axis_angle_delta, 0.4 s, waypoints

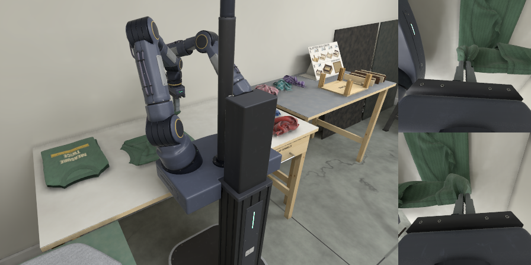R 564 4 1064, 0 0 -100, 100 1 0, 4. L 362 2 1064, 0 0 -100, 100 0 0, 5. Base. Camera -680 505 1589, 74 -45 -50, -53 -85 -3

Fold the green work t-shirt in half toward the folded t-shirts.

right position: 0.1 0.2 0.0; gripper: 0.0
left position: 0.1 0.2 0.0; gripper: 0.0
base: 0.0 8.2 -0.1
